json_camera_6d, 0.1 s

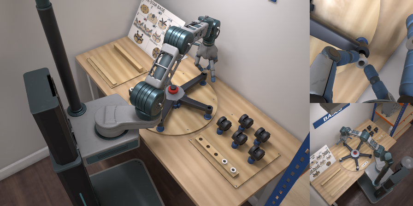R 271 -190 1561, 2 68 73, 96 -23 18, 19, tips 0 -18 158, 105 0 152, 0 20 157, -104 0 153. Base. Camera 1130, -1 -68 -73
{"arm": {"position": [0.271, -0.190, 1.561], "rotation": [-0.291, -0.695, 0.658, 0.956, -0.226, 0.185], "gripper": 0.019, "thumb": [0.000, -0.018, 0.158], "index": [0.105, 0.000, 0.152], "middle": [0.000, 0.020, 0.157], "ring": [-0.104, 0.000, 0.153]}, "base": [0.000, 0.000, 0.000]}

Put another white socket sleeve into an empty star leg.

{"arm": {"position": [0.270, -0.185, 1.568], "rotation": [-0.291, -0.697, 0.655, 0.956, -0.239, 0.170], "gripper": 0.004, "thumb": [0.000, -0.015, 0.156], "index": [0.107, 0.000, 0.151], "middle": [0.000, 0.015, 0.155], "ring": [-0.107, 0.000, 0.151]}, "base": [0.000, 0.000, 0.000]}
